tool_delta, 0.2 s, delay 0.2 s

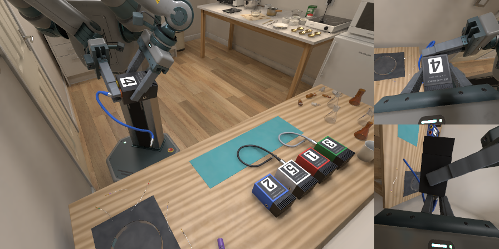R -224 323 498, 44 45 -78, 30 -89 -35, 17. L -187 324 543, -63 77 -6, -43 -29 85, 75. Camera 672, -2 67 74, 100 4 0

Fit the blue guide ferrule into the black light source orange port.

R494500499500501500483 L504501502499501500490
